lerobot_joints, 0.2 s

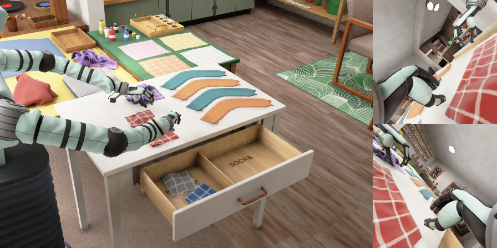R joints 66 37 -73 59 31 -4 50, 709 -103 907, 43 28 -85, 72 46 52, 23, tips 13 21 105, 18 57 105, 4 57 105. L joints 66 40 -77 60 59 4 18, 702 120 902, 46 -31 -83, -67 49 -55, 23, tips 13 -21 105, 18 -57 105, 3 -57 105. Torso joints 288. Base. Camera -34 -1321 1853, 46 70 -55, 84 -54 2
{"right_j1.pos": 66.2, "right_j2.pos": 36.8, "right_j3.pos": -73.1, "right_j4.pos": 59.1, "right_j5.pos": 31.5, "right_j6.pos": -4.4, "right_j7.pos": 49.5, "right_grip.pos": 28, "right_thumb_x.pos": 12.6, "right_thumb_y.pos": 21.4, "right_thumb_z.pos": 104.9, "right_index_x.pos": 17.9, "right_index_y.pos": 56.9, "right_index_z.pos": 105.4, "right_middle_x.pos": 3.7, "right_middle_y.pos": 56.8, "right_middle_z.pos": 105.1, "left_j1.pos": 65.7, "left_j2.pos": 39.8, "left_j3.pos": -76.6, "left_j4.pos": 59.9, "left_j5.pos": 58.6, "left_j6.pos": 3.8, "left_j7.pos": 18.3, "left_grip.pos": 28, "left_thumb_x.pos": 12.6, "left_thumb_y.pos": -21.3, "left_thumb_z.pos": 104.7, "left_index_x.pos": 17.6, "left_index_y.pos": -56.8, "left_index_z.pos": 105.0, "left_middle_x.pos": 3.3, "left_middle_y.pos": -56.9, "left_middle_z.pos": 105.3, "t1.pos": 288.4, "forward.pos": 0.0, "left.pos": 0.0, "turn_left.pos": 0.0}

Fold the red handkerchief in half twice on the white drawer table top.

{"right_j1.pos": 59.8, "right_j2.pos": 35.3, "right_j3.pos": -61.3, "right_j4.pos": 66.0, "right_j5.pos": 27.1, "right_j6.pos": -17.8, "right_j7.pos": 52.1, "right_grip.pos": 28, "right_thumb_x.pos": 12.7, "right_thumb_y.pos": 21.4, "right_thumb_z.pos": 105.0, "right_index_x.pos": 18.0, "right_index_y.pos": 57.6, "right_index_z.pos": 105.4, "right_middle_x.pos": 3.7, "right_middle_y.pos": 57.2, "right_middle_z.pos": 105.1, "left_j1.pos": 78.6, "left_j2.pos": 41.9, "left_j3.pos": -101.5, "left_j4.pos": 59.7, "left_j5.pos": 54.3, "left_j6.pos": 18.4, "left_j7.pos": 31.5, "left_grip.pos": 29, "left_thumb_x.pos": 12.8, "left_thumb_y.pos": -21.6, "left_thumb_z.pos": 104.7, "left_index_x.pos": 17.6, "left_index_y.pos": -56.8, "left_index_z.pos": 105.0, "left_middle_x.pos": 3.4, "left_middle_y.pos": -57.6, "left_middle_z.pos": 104.8, "t1.pos": 288.5, "forward.pos": 0.0, "left.pos": -0.1, "turn_left.pos": 0.0}
